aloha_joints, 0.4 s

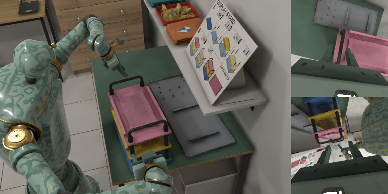R joints 97 56 -80 71 -67 115 -124, 519 -259 317, -26 87 -43, -96 -29 0, 56. L joints 120 56 -83 135 130 -126 138, 438 233 328, 45 13 -88, 28 -96 0, 40. Torso joints 256. Base. Camera 575 -957 1237, -3 74 -67, 100 -2 -7
[2.089, 0.978, -1.441, 2.364, 2.264, -2.190, 2.401, 0.36, 1.692, 0.979, -1.400, 1.246, -1.178, 2.007, -2.169, 0.51, 0.256, 0.000, 0.000, 0.000]

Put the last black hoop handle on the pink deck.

[2.070, 1.204, -1.296, 2.364, 2.341, -2.186, 2.044, 0.55, 1.688, 1.010, -1.399, 1.269, -1.179, 2.016, -2.177, 0.65, 0.255, 0.000, 0.000, 0.000]
